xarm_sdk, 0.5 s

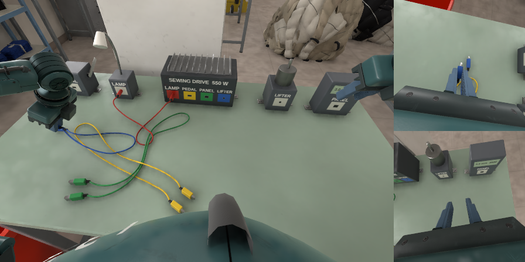R 498 -295 1009, 50 7 -86, 15 -99 1, 30. L 430 453 884, 4 50 -87, 100 -6 1, 11. Base. Head 7 48. Camera 107 10 1275, 66 8 -74, 12 -99 0
right.set_servo_cartesian([497.8, -295.2, 1009.4, 179.7, -30.5, 8.6])
right.set_gripper_position(235)
left.set_servo_cartesian([430.2, 453.3, 883.9, 179.3, -30.1, 86.6])
left.set_gripper_position(86)
base.move(0.0, 0.0, 0.0)
head.move(7.0, 48.1)

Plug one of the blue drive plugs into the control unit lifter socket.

right.set_servo_cartesian([498.0, -295.4, 1009.4, 179.7, -30.5, 8.6])
left.set_servo_cartesian([458.8, 345.2, 918.9, 179.3, -30.2, 65.4])
left.set_gripper_position(1)
base.move(0.1, 0.0, 0.0)
